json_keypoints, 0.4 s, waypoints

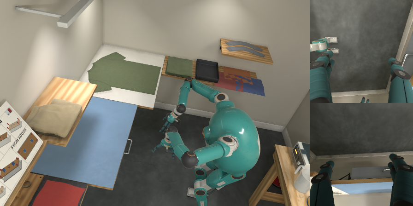R 483 -142 819, 46 1 -89, -1 100 1, 126, tips 0 -75 145, 12 74 147, -12 74 147. L 448 182 862, 9 0 -100, 100 0 9, 126, tips 0 75 146, 12 -74 146, -12 -74 147. Base. Camera 528 1424 2351, 3 -77 -64, -98 -14 13
{"right": {"points": [427.2, -143.8, 924.8, 483.6, -215.5, 817.9, 482.4, -69.4, 819.2], "thumb": [0.0, -75.3, 145.4], "index": [11.5, 73.8, 146.5], "middle": [-11.5, 73.5, 147.0]}, "left": {"points": [436.9, 182.2, 981.7, 520.4, 182.0, 868.7, 374.9, 182.6, 855.7], "thumb": [0.0, 75.2, 145.7], "index": [11.5, -74.1, 146.3], "middle": [-11.5, -73.9, 146.5]}, "base": [0.0, 0.0, 0.000]}

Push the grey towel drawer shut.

{"done": true}
